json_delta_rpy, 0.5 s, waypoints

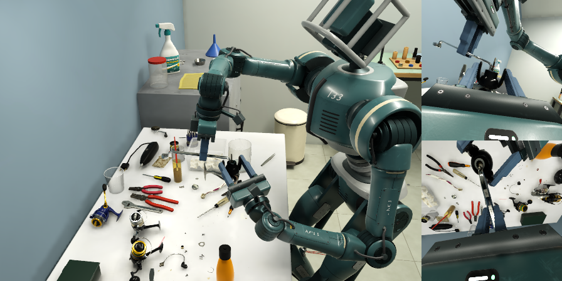R 504 47 1037, 14 -3 -99, 25 97 1, 12. L 426 71 1008, 23 -88 43, -97 -21 9, 56. Base. Camera 691 967 1609, -19 -85 -49, -97 23 -2

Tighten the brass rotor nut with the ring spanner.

{"right": {"position": {"x": 1.8, "y": -1.6, "z": -1.2}, "rotation": {"roll": -0.2, "pitch": 0.3, "yaw": -0.8}, "grip": 0.00}, "left": {"position": {"x": -0.8, "y": 0.3, "z": 0.7}, "rotation": {"roll": -0.1, "pitch": -0.1, "yaw": -0.1}, "grip": 0.42}, "base": {"forward": 0.1, "left": 0.0, "turn_left": 0.0}}
